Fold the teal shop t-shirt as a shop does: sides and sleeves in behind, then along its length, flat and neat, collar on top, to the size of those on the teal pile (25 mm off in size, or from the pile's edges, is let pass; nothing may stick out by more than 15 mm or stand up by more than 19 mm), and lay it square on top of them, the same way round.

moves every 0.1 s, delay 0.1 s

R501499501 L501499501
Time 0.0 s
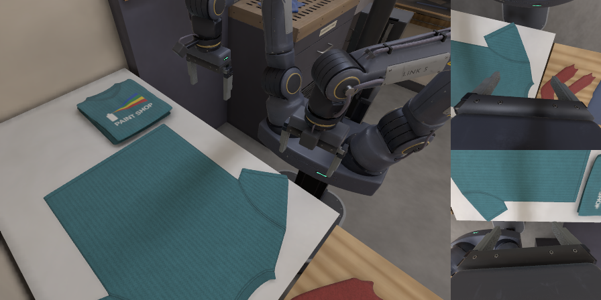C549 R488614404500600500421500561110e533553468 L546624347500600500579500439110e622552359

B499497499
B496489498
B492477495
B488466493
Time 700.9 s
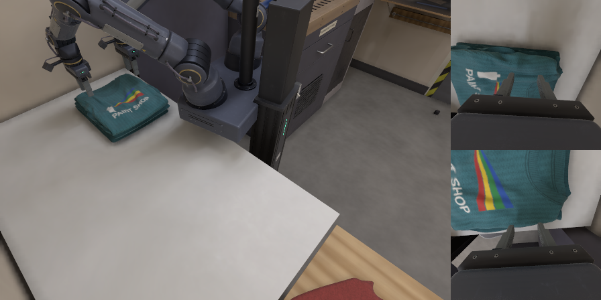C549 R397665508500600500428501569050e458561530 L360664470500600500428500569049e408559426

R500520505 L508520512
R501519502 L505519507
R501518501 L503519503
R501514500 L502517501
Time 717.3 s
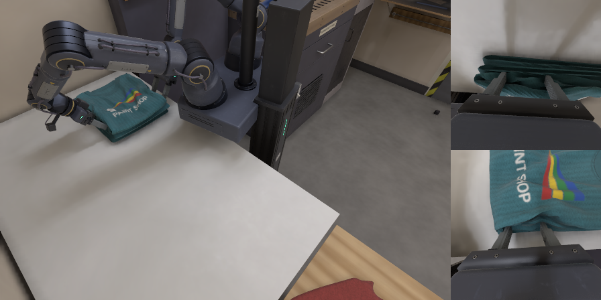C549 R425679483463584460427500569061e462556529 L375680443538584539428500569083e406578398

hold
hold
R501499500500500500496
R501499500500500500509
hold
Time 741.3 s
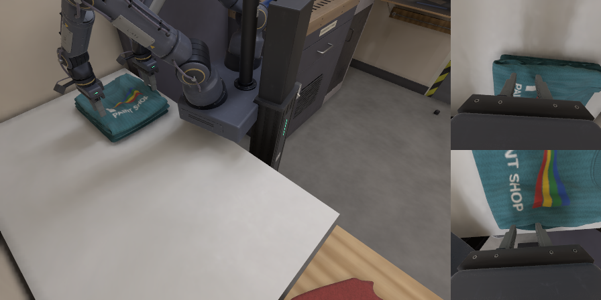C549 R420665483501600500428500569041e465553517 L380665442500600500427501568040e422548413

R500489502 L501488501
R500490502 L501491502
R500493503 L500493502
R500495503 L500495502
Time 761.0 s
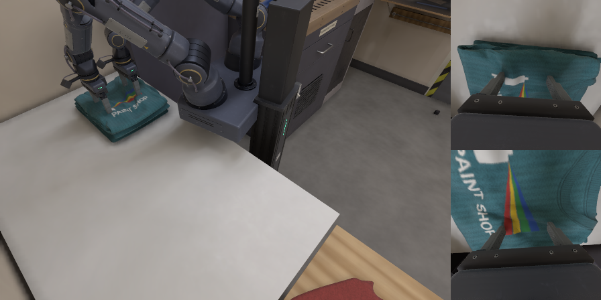C549 R398673488500600499428500569090e454568518 L376673458500600500427500568090e412554423

R501504501 L500504501
R500504501 L500504501
R500503501 L500504501
R500503501 L500503501
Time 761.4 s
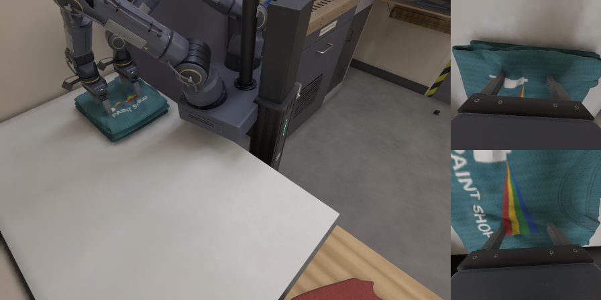C549 R397676488500600499427500569090e453569518 L375675458500600500427500569090e411555424

R500503502 L500503502
R500503502 L500503502
R499502502 L500503502
R499502502 L500503502
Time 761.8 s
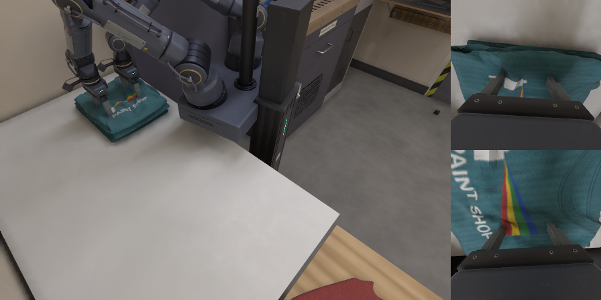C549 R397677489500600499427500569090e452570518 L375677459500600500427500568090e410557424

R500502502 L499502502
hold
R501500501
hold
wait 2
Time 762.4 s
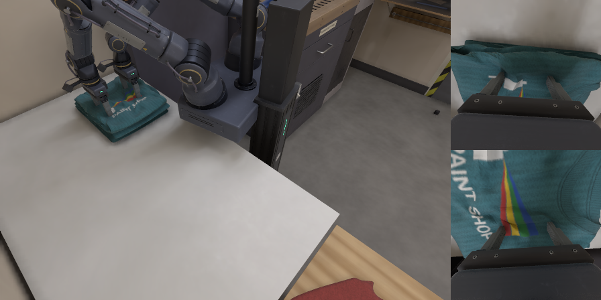C549 R396678489500600499428501569090e452571519 L374678459500600500427500568090e409558425

L501500501
R501502501501499500500 L501501501500501501500
R500503501 L501502501
R500503501501500500500 L501503501
R501503501
hold
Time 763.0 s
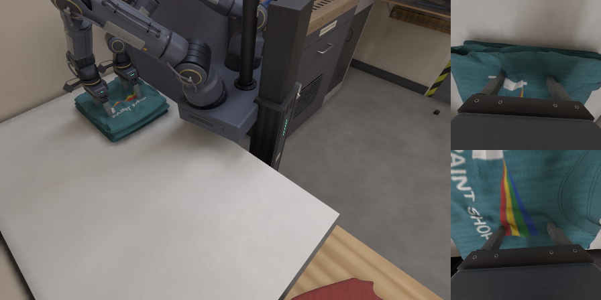C549 R396679489500600500427500568090e451572518 L374678459500600500428500569090e409558425

R501502501 L500502501
R501503501 L500503501
hold
R501503501
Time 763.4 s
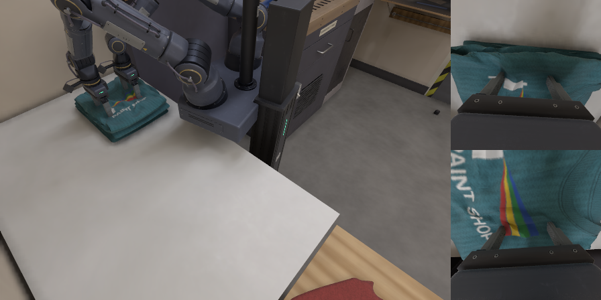C549 R396679489501600500427501569090e451573518 L374679460500600499428500569090e408558426

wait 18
R501498501 L501497501
R501493501 L501492501
R501490501501500502500 L501488500
R501487501 L501486500501500501500
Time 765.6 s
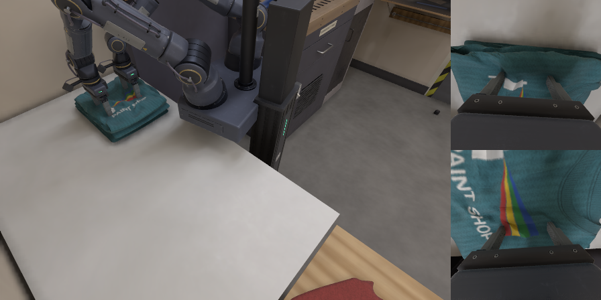C549 R396678489501600500427501569090e452572518 L374677460500600500428500569090e409557425

R502487501 L501487499
R504489503 L499489498
R507492508 L495491495
R510494513 L492494492
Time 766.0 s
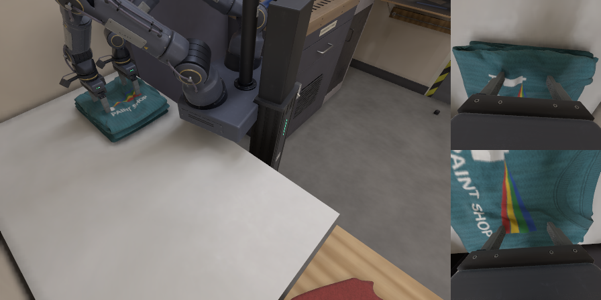C549 R397673490499600501427499569090e454568519 L374672459499600500428499569090e412555423

R510498514 L491498491
R509502512 L492502492
R508505510 L493505494
R506506508 L495507495
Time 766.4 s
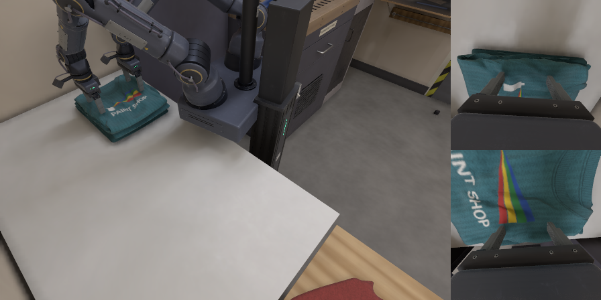C549 R400672495499600501427499569090e456564522 L369671456499600501428499569090e412555421

R504506505 L498506498
R502506502 L500506500
R501505500 L500505501
R500504500 L500505501
